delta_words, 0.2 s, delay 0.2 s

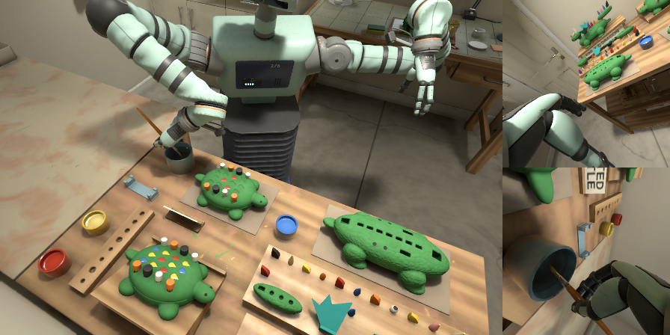R -235 536 588, -51 60 62, -64 21 -74, 8, tips 13 27 105, 20 47 105, 5 48 105. L 426 425 626, 0 100 0, -7 0 100, 81, tips 13 10 103, 18 -89 104, 3 -90 105. Base. Camera 632, 1 74 67, 100 -2 0

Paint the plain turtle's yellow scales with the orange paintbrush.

R right 7 down 9 away 2 tipaway 0 close 8t501504499i500498500m500499499 L right 0 B500500500
